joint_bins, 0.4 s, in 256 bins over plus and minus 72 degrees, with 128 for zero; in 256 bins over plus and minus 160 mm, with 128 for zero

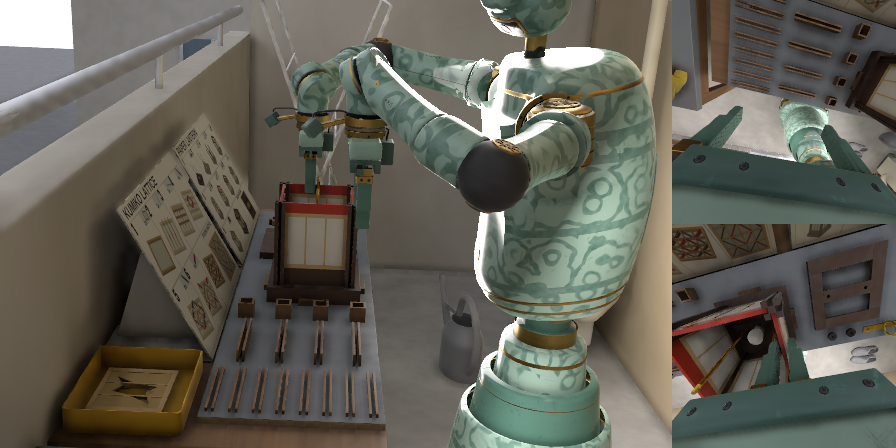R joints 109 26 -100 96 -113 100 35, 499 -100 972, 0 0 -100, 4 -100 0, 13. L joints 94 67 -66 125 151 -136 -67, 392 298 1044, 0 0 -100, 5 -100 0, 110. Torso joints 286. Base. Camera 397 1537 1415, 3 -95 -31, -100 -4 4

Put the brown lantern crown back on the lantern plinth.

129 128 128 128 128 129 128 36 128 128 128 128 128 128 128 255 128 128 128 128
